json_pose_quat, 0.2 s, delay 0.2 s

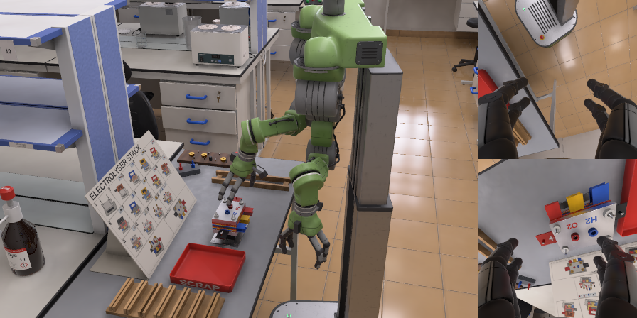R 332 29 148, 26 -15 -96, 49 87 0, 125, tips 18 -70 147, 18 71 147, -18 70 147, -18 -70 148. L 113 347 131, 0 0 -100, -83 56 0, 93, tips 18 54 147, 18 -54 147, -18 -55 146, -18 55 147. Base. Camera 180 1517 1076, 8 -88 -48, -100 -8 -4
{"right": {"position": [0.332, 0.029, 0.148], "rotation": [0.144, 0.251, 0.956, -0.039], "gripper": 0.125, "thumb": [0.018, -0.070, 0.147], "index": [0.018, 0.071, 0.147], "middle": [-0.018, 0.070, 0.147], "ring": [-0.018, -0.070, 0.148]}, "left": {"position": [0.113, 0.347, 0.131], "rotation": [0.001, 0.470, -0.882, 0.000], "gripper": 0.093, "thumb": [0.018, 0.054, 0.147], "index": [0.018, -0.054, 0.147], "middle": [-0.018, -0.055, 0.146], "ring": [-0.018, 0.055, 0.147]}, "base": [0.000, 0.000, 0.000]}

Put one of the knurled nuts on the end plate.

{"right": {"position": [0.336, 0.021, 0.148], "rotation": [0.141, 0.243, 0.959, -0.035], "gripper": 0.116, "thumb": [0.018, -0.061, 0.147], "index": [0.018, 0.066, 0.147], "middle": [-0.018, 0.065, 0.147], "ring": [-0.018, -0.066, 0.147]}, "left": {"index": [0.018, -0.055, 0.147], "ring": [-0.018, 0.055, 0.146]}, "base": [0.000, 0.000, -0.001]}
